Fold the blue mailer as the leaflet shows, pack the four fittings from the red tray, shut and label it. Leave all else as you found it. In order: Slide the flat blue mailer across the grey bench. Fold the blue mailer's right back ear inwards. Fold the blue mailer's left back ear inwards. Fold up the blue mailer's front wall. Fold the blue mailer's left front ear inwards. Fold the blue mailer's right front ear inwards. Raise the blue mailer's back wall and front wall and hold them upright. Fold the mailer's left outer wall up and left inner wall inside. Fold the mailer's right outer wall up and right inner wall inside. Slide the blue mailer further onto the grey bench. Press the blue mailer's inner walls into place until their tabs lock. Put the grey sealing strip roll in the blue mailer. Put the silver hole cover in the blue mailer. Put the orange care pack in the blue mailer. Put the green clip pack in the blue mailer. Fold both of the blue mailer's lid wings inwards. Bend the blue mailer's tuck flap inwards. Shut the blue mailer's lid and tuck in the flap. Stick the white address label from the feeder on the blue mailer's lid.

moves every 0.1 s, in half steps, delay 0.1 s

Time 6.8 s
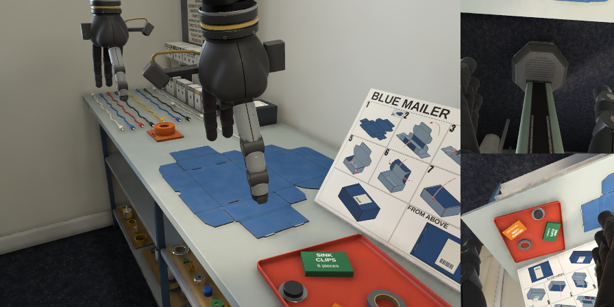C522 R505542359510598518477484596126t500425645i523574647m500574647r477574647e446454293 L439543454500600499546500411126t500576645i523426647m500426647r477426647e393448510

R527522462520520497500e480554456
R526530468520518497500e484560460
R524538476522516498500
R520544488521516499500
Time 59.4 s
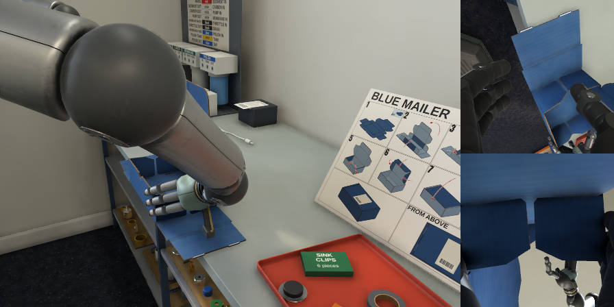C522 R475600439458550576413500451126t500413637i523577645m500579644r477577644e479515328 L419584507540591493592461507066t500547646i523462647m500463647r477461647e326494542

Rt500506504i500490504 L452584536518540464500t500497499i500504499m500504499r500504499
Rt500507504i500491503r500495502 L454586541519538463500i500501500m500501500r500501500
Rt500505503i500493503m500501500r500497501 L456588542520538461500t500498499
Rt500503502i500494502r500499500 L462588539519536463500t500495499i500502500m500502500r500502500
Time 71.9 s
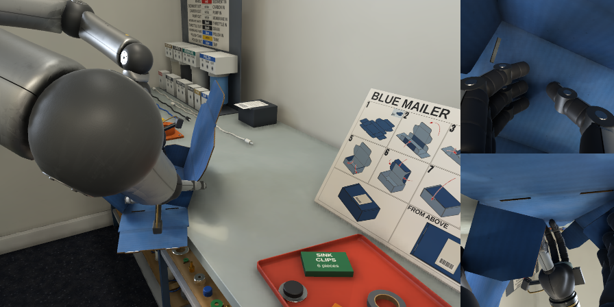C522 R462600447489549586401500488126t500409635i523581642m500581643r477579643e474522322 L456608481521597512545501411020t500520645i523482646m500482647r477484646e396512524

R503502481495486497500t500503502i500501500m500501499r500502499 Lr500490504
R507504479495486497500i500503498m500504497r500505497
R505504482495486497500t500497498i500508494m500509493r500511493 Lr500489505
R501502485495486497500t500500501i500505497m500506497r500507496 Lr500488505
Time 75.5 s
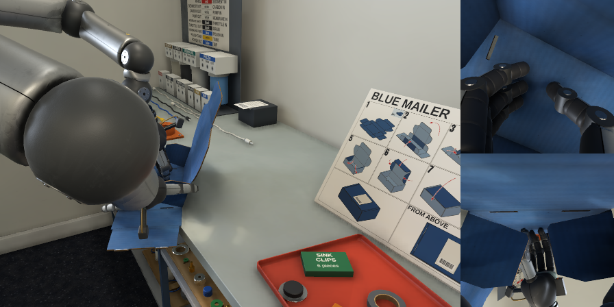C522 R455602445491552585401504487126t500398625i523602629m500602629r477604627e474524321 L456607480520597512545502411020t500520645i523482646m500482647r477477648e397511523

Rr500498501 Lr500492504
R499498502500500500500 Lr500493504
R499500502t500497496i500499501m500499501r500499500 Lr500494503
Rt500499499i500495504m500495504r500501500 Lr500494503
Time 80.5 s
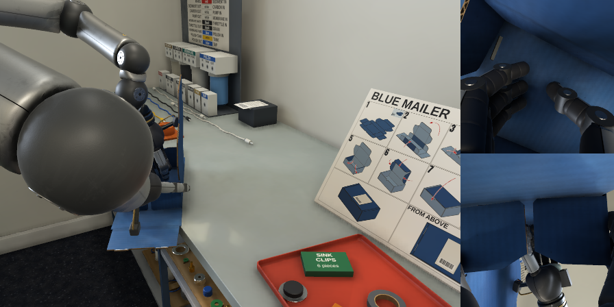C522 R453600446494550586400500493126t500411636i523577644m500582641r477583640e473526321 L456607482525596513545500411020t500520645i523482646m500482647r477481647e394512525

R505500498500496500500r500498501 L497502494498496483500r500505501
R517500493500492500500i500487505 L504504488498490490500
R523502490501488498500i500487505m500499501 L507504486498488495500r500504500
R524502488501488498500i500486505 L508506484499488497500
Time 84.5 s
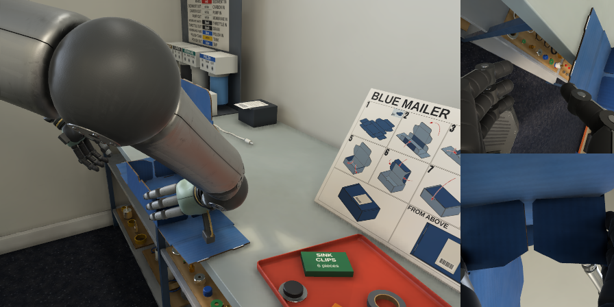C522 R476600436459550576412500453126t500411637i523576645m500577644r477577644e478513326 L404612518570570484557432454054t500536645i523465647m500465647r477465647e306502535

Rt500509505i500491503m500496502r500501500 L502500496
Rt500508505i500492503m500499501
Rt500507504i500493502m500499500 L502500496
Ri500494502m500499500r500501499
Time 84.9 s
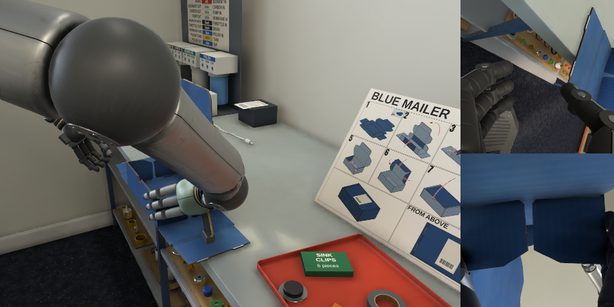C522 R476600436459550576412500453126t500411637i523576645m500579644r477579644e478513326 L404612517570570484557432454054t500536645i523465647m500465647r477465647e306502535

Rt500506504m500499500r500502499
Rm500500501
Rt500507504i500491504m500496502 L501506498496498498500
Rt500510505i500488504m500492503r500497501 L508524497486494493500
Rm500491504 L519542494476492490500
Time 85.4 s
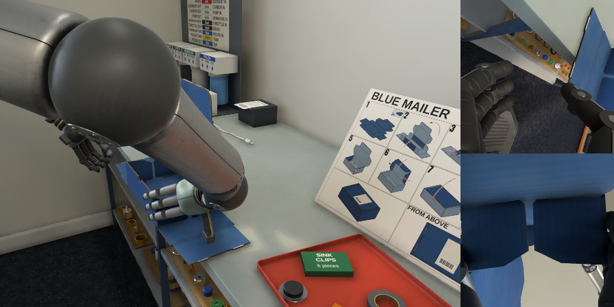C522 R476600436459550576412500453126t500411637i523577644m500580643r477580643e478514326 L405613517570569484557431455054t500536645i523465647m500465647r477465647e307503536

L525548491474494489500e553546514
Ri500489504 L527542487478496491500
L525528482486498493500
Ri500490504 L526510480494500495500
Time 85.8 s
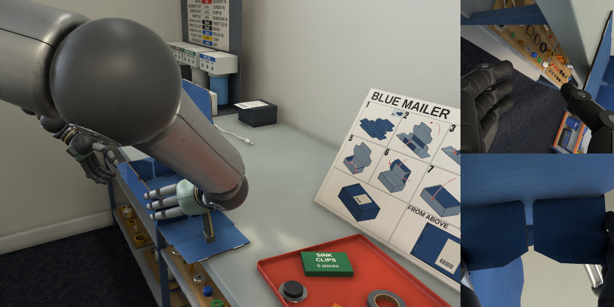C522 R476600436459550576412500453126t500411637i523576645m500578644r477578643e478514326 L410623515576560475553421471054t500536645i523465647m500465647r477465647e318512539

Rr500498501 L520492479501502498500
L516472481504504500500
Rm500492503r500497502 L515456485509506500500
Rt500513507i500486504m500489504r500493503 L516444481515510501500t500502500
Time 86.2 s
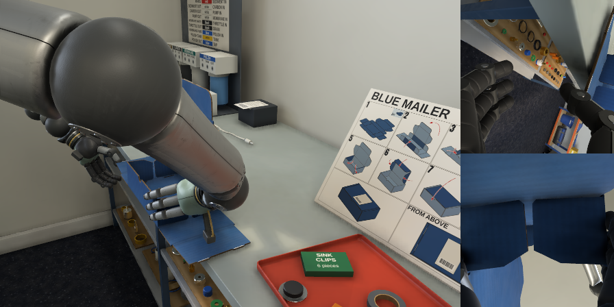C522 R476600436459550576412500453126t500411637i523576645m500578644r477578644e478513326 L415622512577558473551419472052t500535645i523465647m500465647r477465647e320514539

Rm500488504r500492503 L519436481523514503500t500504500
Rt500513507i500488504m500490504r500494502 L518442482525516504500t500505500
Rt500511506i500492503m500494503r500497501 L510468489516510504500
Rt500510506i500494502m500498501r500501500 Lt500504500
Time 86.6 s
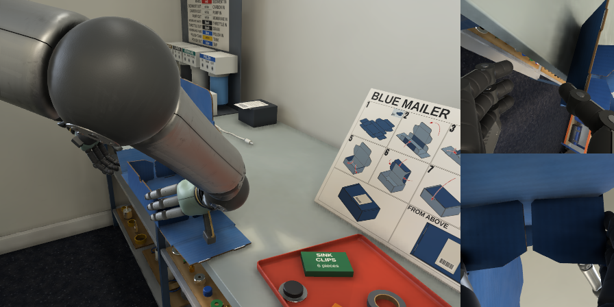C522 R476600435459550576412500453126t500410636i523575645m500576645r477575645e478513326 L418610509574562475549424456052t500535645i523465647m500465647r477465647e315507538

Rt500509505i500495502m500499501r500502499 Lt500504500
Rt500508505i500495502m500499501r500503499 L500500496
Rt500509505i500493502m500497501r500499500 L505490491504502500500
Rt500511506i500490503m500492503r500495502 L518466478517510502500t500502501
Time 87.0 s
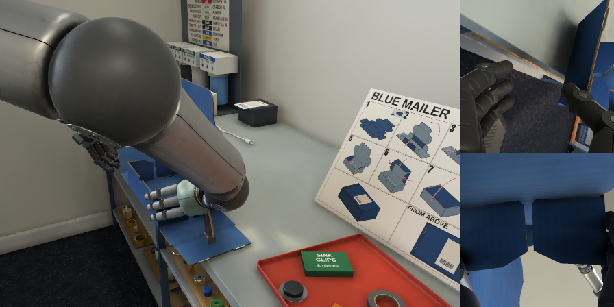C522 R476600435459550576412500453126t500410636i523576645m500579643r477578644e478513326 L418608509573563476549426454055t500538644i523465647m500465647r477465647e314506538

Rt500515508i500487504m500488504r500491503 L532442465529518506500t500501501
Ri500487505 L539434459531522505500
Rm500490504r500493503 L544432458530524502500
Rt500513507i500490503m500492503r500495502 L548436455528526503500t500501501
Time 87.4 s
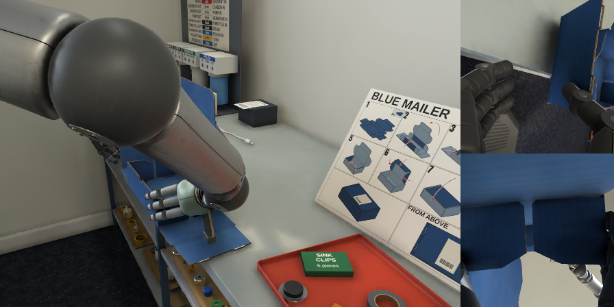C522 R476600435459550576412500453126t500410636i523576645m500577644r477576644e478514326 L424598503570569479544436437055t500537645i523465647m500465647r477465647e314504539

Rt500512507i500493503m500495503r500497502 L553444453526528502500
Rt500510506i500495502m500497502r500499501 L562460454524530501500e589498519
Ri500494502r500500501 L566476455521528502500t500503500
Rt500512507i500491503m500493503r500497502 L569486462515520501500t500501500
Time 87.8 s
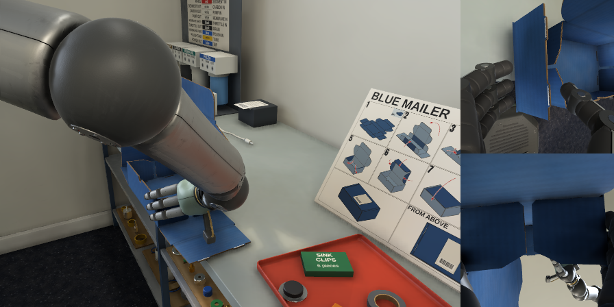C522 R476600436459550576412500453126t500410636i523576645m500578644r477577644e478514326 L436588494564573479530450419055t500537646i523465647m500465647r477465647e327504542

R496500500t500514508i500489504m500490504r500493503 L568498468507510499500t500499499
Rt500513507i500490503r500492503 L566510473505502498500
Ri500491503r500493502 L561522478504498500500r500504499
Rt500512507i500493503m500493503r500495502 L550534481504498502500
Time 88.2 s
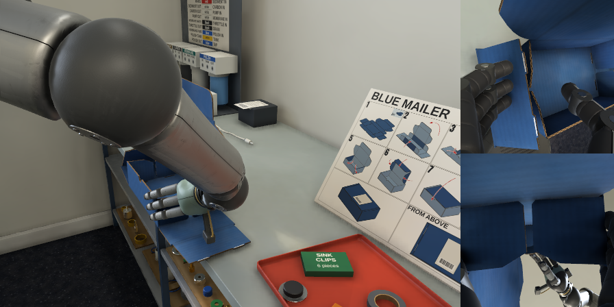C522 R476600436459550576412500453126t500410636i523575645m500577644r477577645e478513325 L451587487562576479522457412055t500537645i523465647m500465647r477462647e347505543

Rm500493503 L535538484507496504500t500498500i500502500m500503500r500503500
Rt500511506i500495502m500495502r500498501 L516530490512490506500t500499500i500501500m500501500r500500501
Rt500510506i500494502m500496502r500499500 L505520496518488509500t500493499i500503499m500504499r500503500
L500516496521486511500t500483496i500509499m500508498r500509499e567496483
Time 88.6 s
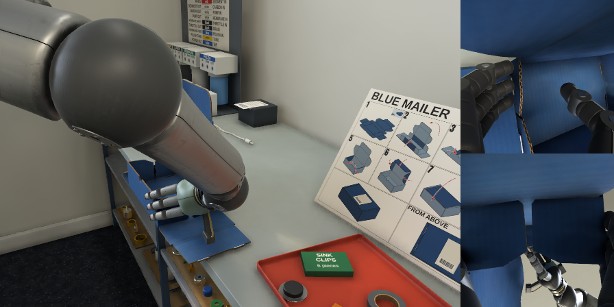C522 R476600435459550576412500453126t500410637i523576645m500577644r477576645e478513325 L459594484560579486527464411052t500536645i523466647m500466647r477465646e361509541

Rt500510506m500494502r500497501 L497516496521486511500t500481495i500510498m500510498r500509498e572492479
Rr500498501 L496516495520488510500t500475491i500515497m500514497r500515497e567498476
Rt500509505i500495502m500496502r500499500 L495514497518488509500t500482494i500512498m500512498r500514498
Rt500508505m500499501r500501500 L492514498513490509500i500510499m500510499r500513499
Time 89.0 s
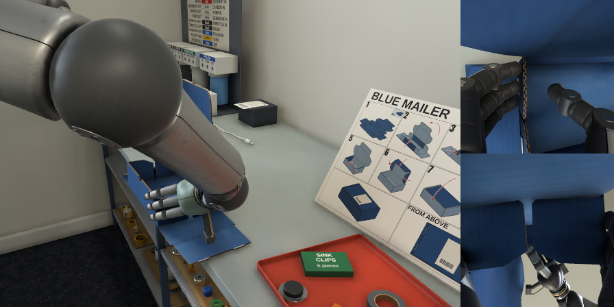C522 R476600435459550576412500453126t500410637i523576645m500577644r477577644e478513325 L459598484554584504538480410024t500518640i523476645m500476645r477472645e375508536

Ri500494503 L494512499510492507500t500499501i500504500m500504500r500506500
Rt500509505i500493502m500495502r500499501 L493512496508492506500t500516508i500496503m500496503r500499503
Rt500511506i500491503m500492503r500495502 L494512499511492506500t500514508i500494503m500493503r500496503
Rm500491503r500494502 L493512501511492506500i500496502m500496502
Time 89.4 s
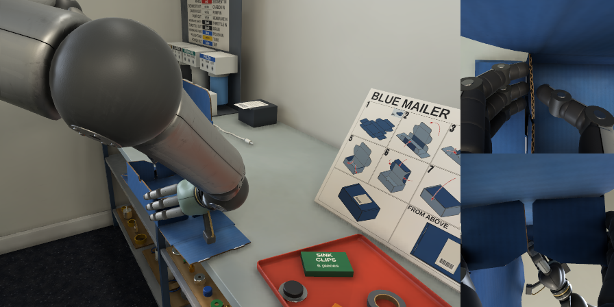C522 R476600435459550576412500453126t500411637i523576645m500579644r477578644e478513325 L458600484549586515545490411011t500511639i523482645m500482645r477481644e385508532

Rt500510505i500493503m500493503r500496502 L492512503509494505500t500499501i500502500m500502500r500497501
Rm500495502r500498501 L491512504508496502500t500488496i500507498m500507498r500501500
Rt500509505i500495502m500498501r500499500 L490512506508496502500t500483493i500510497m500510497r500504499
Rt500509505i500493502m500496502r500498501 L491512504507496499500t500477489i500513496m500513496r500508499
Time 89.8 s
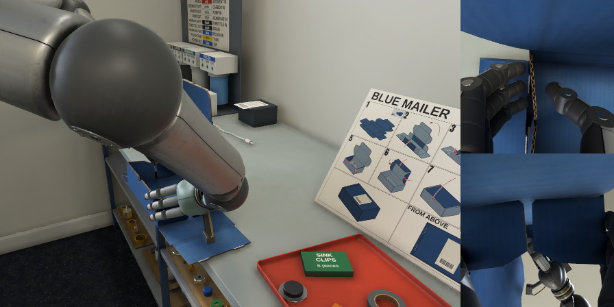C522 R476600435459550576412500453126t500411637i523576645m500577644r477577644e478513326 L458601484546586523548498413019t500517644i523480646m500481646r477483644e391509528

Rt500512506i500490503m500492503r500494502 L489510503505496498500t500484493
Rt500514507i500489503m500489504r500492503 L489510503505496498500t500483491i500509497m500509497r500509498
L490512506505498496500m500505498
Rt500512507i500493503m500492504r500494503 L490512506503500495500t500482490i500509497m500506499r500511498
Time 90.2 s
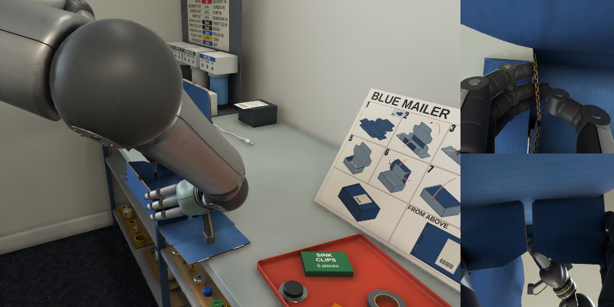C522 R476600435459550576412500453126t500411637i523575645m500576644r477576644e478513326 L458602484546584529551502414000t500508641i523489644m500491643r477486643e395510525

Rt500510506i500495502m500495502r500498501 L490512506499500493500m500505499r500510498
Rt500509505m500498501r500501500 L490514506499502493500t500481489
Rt500508505i500495502m500500501r500502499 L490514506499502493500
Rt500507504m500501500r500503499 L490514506t500481490m500506498
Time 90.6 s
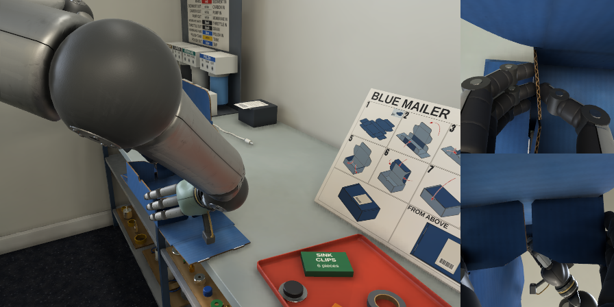C522 R476600435459550576412500453126t500411637i523575645m500577644r477577645e478513326 L457602485550582530550501413000t500508641i523490644m500492643r477487643e393511526

Rt500508505i500494502m500497501r500500499
Rt500509505i500494502m500495502r500498501
Rm500494502r500497501
Ri500493503r500499501
Rt500510505i500491503m500493503r500498501
Rt500511506m500492504r500496502 L492512507
Ri500490503r500495502 L492504507
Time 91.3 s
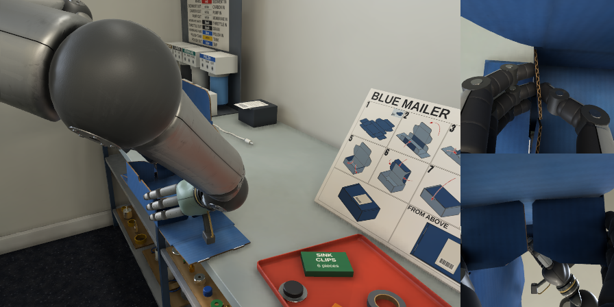C522 R476600435459550576412500453126t500411637i523576645m500577644r477578644e478514326 L457602485551581530550501413000t500509642i523490644m500493644r477487642e393511526

Rt500512506m500491503r500494502 L492498507
Ri500491503m500491503r500496501 L493498505t500479488i500510496m500507497r500510498
R497500501500500500500t500511506i500494502m500492503
R498500499t500509506i500495502m500497502r500499501
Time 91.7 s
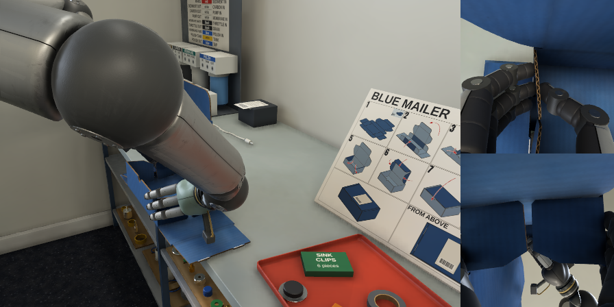C522 R476600436459550576412500452126t500411637i523575645m500576645r477576644e478514326 L457601485550581529550501413000t500508642i523490644m500493644r477488643e392511527

Rt500508505i500496502m500499501r500501500 L494500503
Rt500507504m500501500r500503499
hold
Rm500500499r500503499 Lt500486493i500507498m500505498r500506499
Rt500507504i500494502m500497501r500499500 Lt500497499i500502500m500501500r500502500
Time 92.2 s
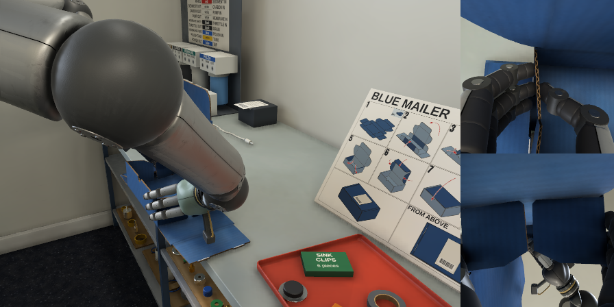C522 R476600436459550576412500453126t500411637i523576645m500579644r477579643e478514326 L457601485551581529550501413000t500508642i523490645m500493644r477488643e392510527

Rt500510506i500490504m500492503r500498501 Lt500501500i500499500m500499500r500499500
Rt500515507i500486504m500489504r500494502
Rt500516508r500493503 Lt500500499i500499499m500499500r500498500
Rt500513507r500495502 Lt500500499i500499499m500498500r500497500
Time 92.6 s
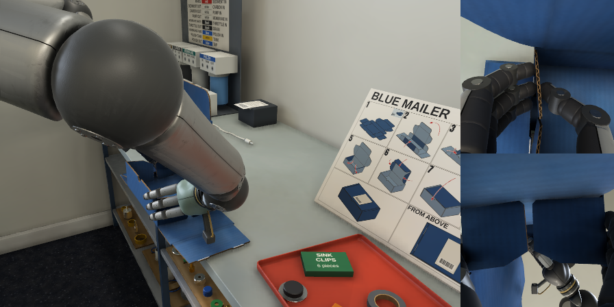C522 R476600436459550576412500453126t500412637i523576645m500577644r477578644e478514326 L457601485551581529550500413002t500511643i523489645m500492644r477489643e392511527

Rt500511506i500491503m500493503r500497501 Lt500501499i500497500m500497500r500497500
Rt500509505i500493502m500496502r500499500
Rt500508505i500495502m500499501r500501500 Lr500500501
Rt500507504i500495502m500500501r500502500 Lt500499499r500501500
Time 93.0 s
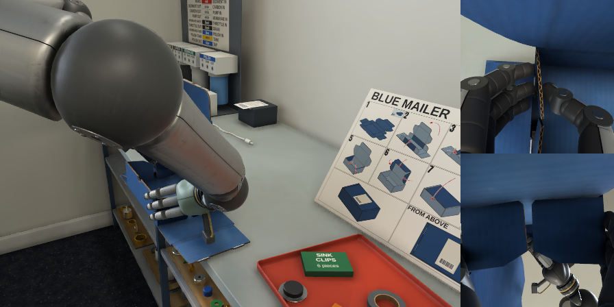C522 R476600436459550576412500453126t500411637i523575645m500576644r477577644e478514326 L456602485551581529550500413006t500513642i523487645m500489644r477486643e392511527

L498490499t500501499i500498500m500498500r500499500
Ri500495502m500499501r500501500 L494466499t500509501i500492501m500491501r500492501
Rt500506503m500499500r500501499 L489442499497502501500t500517502i500488502m500486502r500485503
Rm500499500 L480434494489506499500t500518503i500486502m500484502r500480503
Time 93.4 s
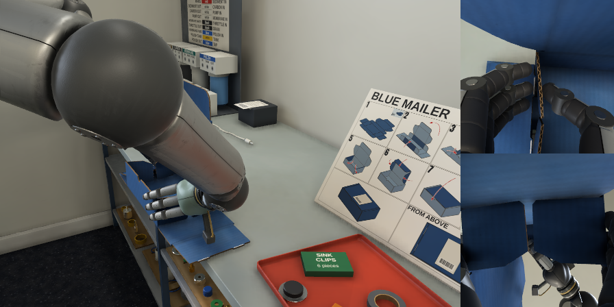C522 R476600436459550576412500453126t500411637i523576645m500580644r477580644e478514326 L456598486551581529550500413011t500515642i523484645m500486644r477484644e392509527

Ri500494502m500497501r500499500 L471436492480510499500t500516502i500486501m500485502r500478502
Rt500508505i500491504m500493503 L461438493473514500500t500514501i500487500m500486501r500482500
Rt500512506i500488504m500490504r500496502 L454446497470516498500t500513500i500487500m500487500r500490500
Rt500515508i500485505m500488505r500493503 L447464506467518494500t500513500i500488500m500487500r500493500
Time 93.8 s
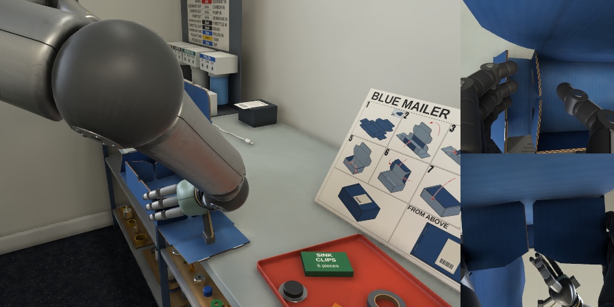C522 R476600436459550576412500452126t500412637i523576645m500579644r477580643e478514326 L450584484553584515543488411047t500533645i523468647m500468647r477460647e378501536

L439482518469518491500t500513500i500488500m500487500r500493500
Rt500513507m500490504 L433494529468518488500t500512500i500489500m500489500r500493500
Rt500512506i500488503m500491503r500497501 L432500535468518488500
Rt500511506i500491503m500492503r500498501 L433500537469518486500r500498500
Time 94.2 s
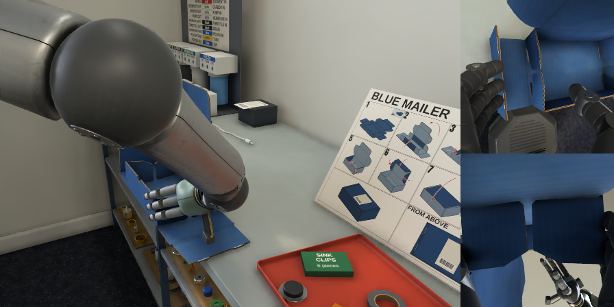C522 R476600435459550576412500452126t500412637i523575645m500576645r477577644e478514326 L438579487558581488530465411076t500547645i523454647m500453647r477451647e340502543

Rt500510505i500493502m500495502r500499500 L437506535469518486500
Rt500508505i500495502m500499501r500501500 L445518528469518486500m500499500
Rt500507504i500496501m500501500r500502499 L456528520469518486500
Ri500494502 L467542512469516486500
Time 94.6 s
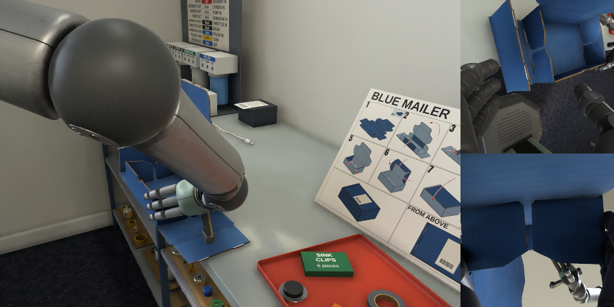C522 R476600436459550576412500452126t500411637i523575645m500577644r477577644e478514326 L425581494562569462514443419084t500552645i523450647m500450647r477449647e312500538

Ri500495502m500497501r500499500 L475550505469516486500
Rm500497501r500500501 L476554503469516486500
Rt500508504i500493503m500495502r500498501 L482552500473512486500
Rt500509505i500491503m500493503r500495502 L493556492480510490500
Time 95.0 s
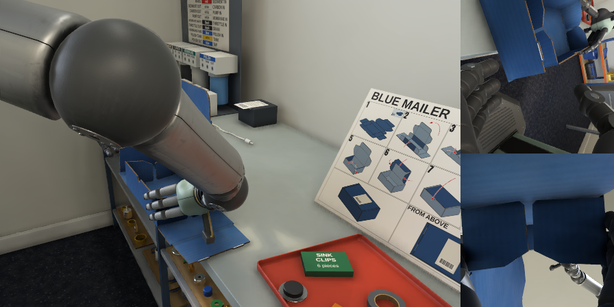C522 R476600436459550576412500453126t500412637i523576644m500578644r477579643e478514326 L418591495562551440498425434085t500552645i523450647m500450647r477449647e313503538

Rt500510505i500490503m500492503r500493502 L503558486488508494500
Rt500511506i500489504m500491504r500493503 L511556483489504494500e561540509
L508550484491504495500e552538504
Rt500510506i500493503m500494503r500496502 L505526491
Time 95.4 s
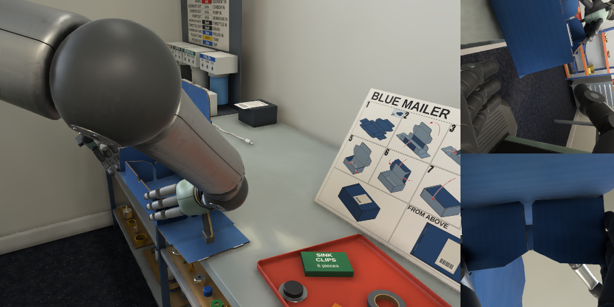C522 R476600436459550576412500453126t500412637i523575645m500577644r477576644e478514326 L419603493561539431489418444085t500552645i523450647m500450647r477449647e324512540

Rt500509505i500495502m500496502r500499501
Rt500508504m500498500r500501499
Rt500507504i500495502m500499500r500502499
Ri500494502m500499500r500502499
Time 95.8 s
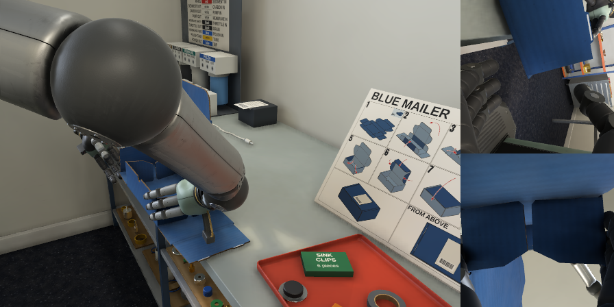C522 R476600436459550576412500453126t500411637i523575645m500577644r477577644e478514326 L419607492561537430487417445085t500552645i523450647m500450647r477449647e327515540

Rt500508505i500492503m500497502r500498501
Rt500511506i500490503m500493503r500494503 L500498500
Rt500512506i500489504m500491504r500495502
Rt500510505i500491503m500492503r500497501 L498498499
Rt500509505i500492503m500494502r500499500
hold
Ri500493502r500498501
Rt500508505i500495502m500498502r500499501 L506498485
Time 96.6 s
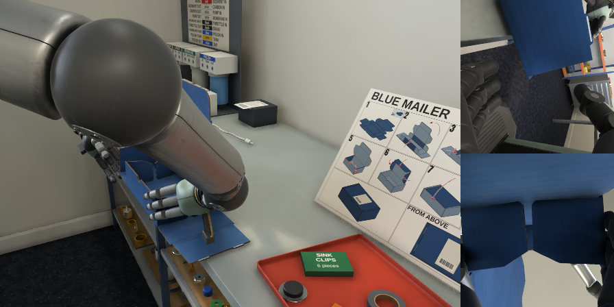C522 R476600436459550576412500453126t500411637i523575645m500576644r477577644e478514326 L419607492561537430487417445085t500552645i523450647m500450647r477449647e327515540

Rt500507504m500500501r500501500 L518496466
Rm500501500r500502499 L523496456500498500500
Rt500506503i500495502r500502499 L523496456
L518480466502498501500
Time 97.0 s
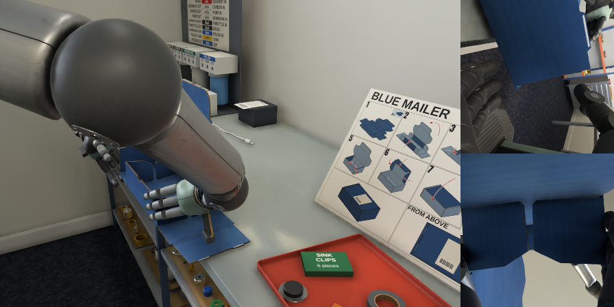C522 R476600436459550576412500453126t500412637i523576645m500579644r477579643e478514326 L423606485561537430488417445085t500552645i523450647m500450647r477449647e329516540

Rt500506504i500493503m500496502 L513456480507496504500
Rt500510505i500490503m500492503r500497501 L515446483513494505500
Rt500515507i500486504m500488504r500494502 L521448477515492506500
Rm500488504r500493503 L530456473517492507500
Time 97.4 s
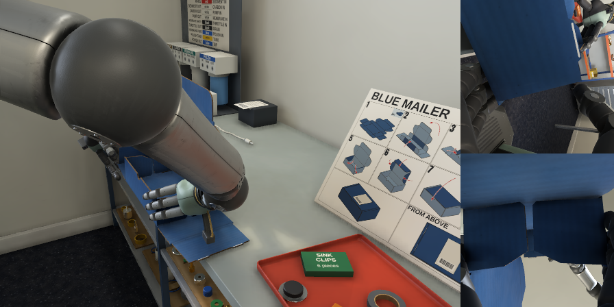C522 R476600436459550576412500453126t500412637i523576645m500578644r477579643e478514326 L427598480562543435492421440085t500552645i523448647m500450647r477449647e327513541

Rt500513507 L539462473521490507500t500499500i500501500
Rm500491504 L546472477523490508500t500495500i500501500m500504500r500504500
Rt500512507i500490504m500492504r500496502 L549484485521490507500t500495500i500501500
Rt500511506i500493502m500494502r500498501 L549494496520490506500m500504500r500504500e555500506
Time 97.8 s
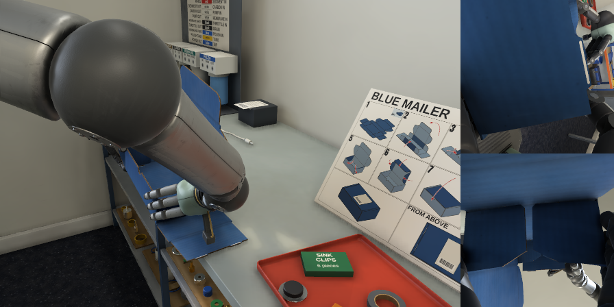C522 R476600436459550576412500453126t500410636i523574645m500576645r477577644e478514326 L436591476564556448502431428081t500550645i523445646m500451647r477451647e329510542

Rt500510506i500496502m500498501r500500501 L550500508517492507500t500500501i500503501m500501500r500501500
Rt500509506i500498501m500501500r500501500 L538500509512494504500t500487500i500511501m500508500r500506500
Rt500509505m500503499r500502499 Lt500475498i500518501m500516500r500512500
Rt500507504m500502499r500501499 Lt500469495i500519500m500518499r500515499
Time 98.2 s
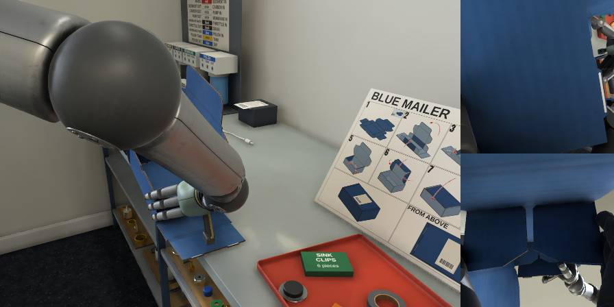C522 R476600435460550577411500454126t500410637i523572647m500577645r477579644e478514325 L444592477564564458509439422074t500545645i523447646m500453646r477456647e339510543

Ri500499500m500501499r500501499 Lt500478495
Ri500499500m500499500r500499500 L501500494t500480494i500522498m500520497r500516497
Rt500508505m500496502r500494503 Lt500491498i500520498m500518498r500512498
Rt500511506i500497501m500493503r500491504 Lt500500501i500516499m500514499r500505499
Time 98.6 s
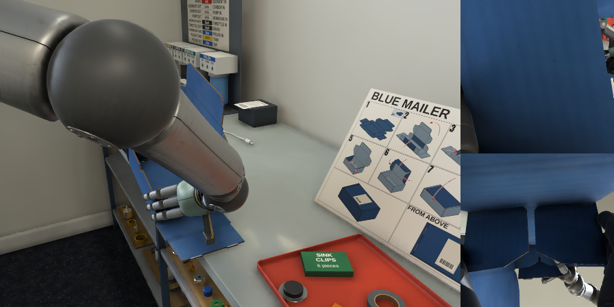C522 R476600435460550577411500454126t500411637i523573646m500579643r477581642e478514325 L444592478565564459510439421042t500522641i523455647m500462646r477470646e339510543

Rt500514508i500494502m500489504r500488505 Lt500503502i500510500m500509500r500502500
R494498503t500513507m500490504 L500494496501506503500t500500501i500504500m500503500r500501500
R494498503 L498492499503506508500t500497499i500499500m500499500r500499500
R496498503t500512507i500497501 L497492501504506509500t500497498i500499500
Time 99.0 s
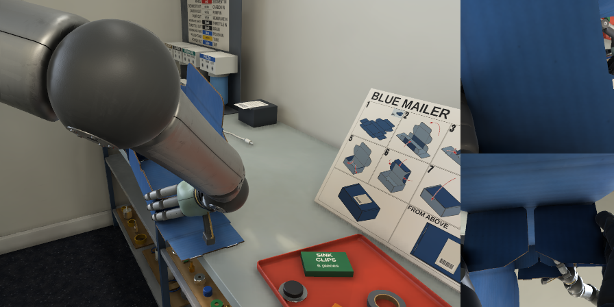C522 R476600435460550577411500454126t500411637i523571647m500577644r477578643e478514325 L444591478563566460511441420046t500526643i523455647m500462647r477470646e339510543

Rt500512506i500499500m500492503 L495494504505506512500t500497498
R498498499501500498500t500511506i500501499r500492503 L496494507507504513500
R499500497t500510505i500496501m500496502r500496502 L495494509507504513500t500500499i500499500m500499500r500499500
R501500494t500509505i500497501m500497501r500497501 L494492508507506513500t500504500i500496500m500495500r500496500
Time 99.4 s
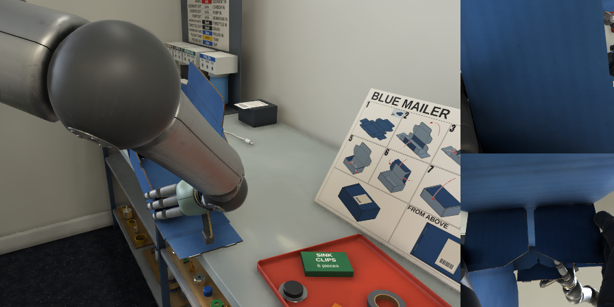C522 R476600436460550577411499454126t500411637i523570647m500577645r477578643e478514325 L444590479557572462513446417045t500523641i523454647m500461647r477469646e342507543

Rr500496502 L494492511507506513500t500506501i500499500m500499500r500497500
R501500494498500499500m500495502r500493503 L494494511505502512500t500509502i500497500m500497500r500495500
R500500496496500498500t500509505i500499501m500493503r500490504 L494496511504498509500t500511502i500499500m500499500r500497500
R500500496497500496500 L494496511505496507500t500516502i500496500m500496500r500494501
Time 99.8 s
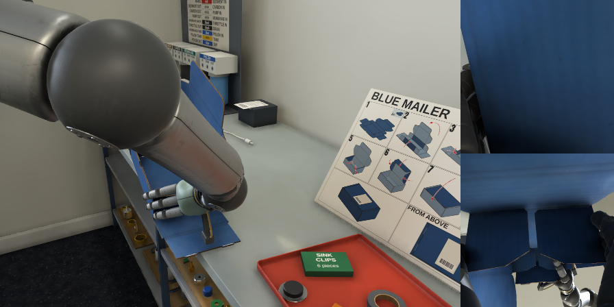C522 R476600435460551576411499454126t500412637i523567648m500578644r477581642e478514325 L443589482551579465516451414055t500531643i523452647m500458647r477465646e345505543

R500500496497498496500i500499500 L495498509505496507500t500514502i500498500m500498500r500497501
R500500496496498498500t500510505i500498500r500490504 L495498509503496506500t500515501i500495500m500495500r500494501
R500500496496498498500m500493502 L495498509503498506500t500512500i500496500m500496500r500495500
R499500497497498496500m500494502r500491504 L495498509503498508500t500513499i500493500m500493500r500492500
